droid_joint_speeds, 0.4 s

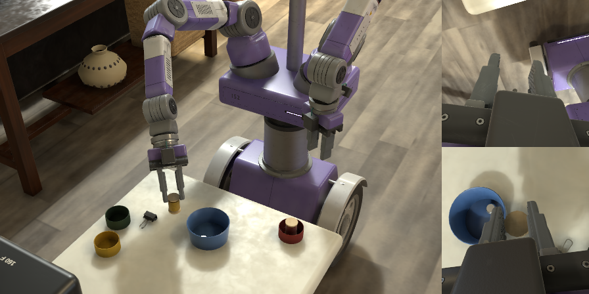R joints 6 61 22 76 -25 13 -27, 675 10 124, 53 49 -69, 69 -73 0, 30. L joints 8 17 0 108 -25 54 -19, 419 280 202, 0 0 -100, -43 -90 0, 38. Torso joints 23. Camera 1503 681 1059, -68 -43 -60, -52 85 -2

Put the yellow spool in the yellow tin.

[-0.63, 0.03, -1.27, -0.12, 0.54, -0.55, 0.94, 0.78, 0.00, 0.00, 0.00, 0.00, 0.00, 0.00, 0.01, 0.59, 0.000]
